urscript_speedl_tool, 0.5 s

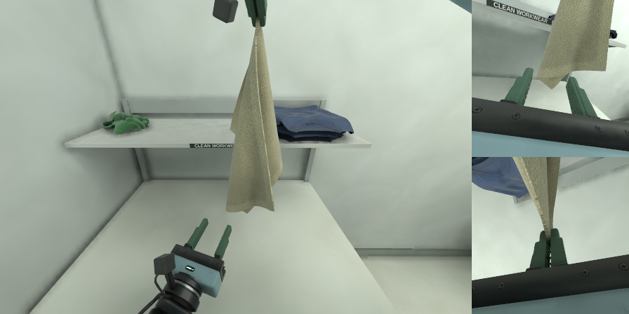R 46 -103 428, 25 38 89, -96 -1 27, 4. L -49 337 297, 33 -13 93, 94 0 -34, 53. Base. Head 0 26. Camera 1440, 0 44 90, 100 0 0

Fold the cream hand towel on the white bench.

speedl(in_tool([0.005, -0.007, 0.019, 0.30, 0.03, 0.12]), a=5) # right
rq_move(241) # right
speedl(in_tool([0.004, 0.081, 0.016, -0.03, 0.00, 0.00]), a=5) # left
rq_move(126) # left
set_base([0.000, 0.000, 0.000])
set_head([0.00, 0.00])
